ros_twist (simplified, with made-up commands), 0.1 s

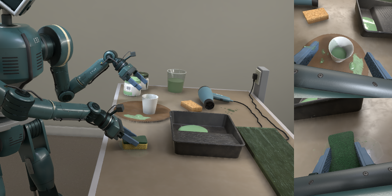R 505 216 30, 58 58 -57, 70 -71 -1, 54. L 293 554 145, 75 30 -59, 37 -93 0, 110. Camera 1249 -824 626, -53 79 -31, 82 57 6

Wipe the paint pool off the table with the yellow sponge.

right_twist: {linear: {x: 0.053, y: -0.055, z: -0.006}, angular: {x: 0.00, y: 0.00, z: 0.00}}
right_gripper: {position: 0.053}
left_twist: {linear: {x: 0.000, y: 0.000, z: 0.000}, angular: {x: 0.00, y: 0.00, z: 0.00}}
left_gripper: {position: 0.110}
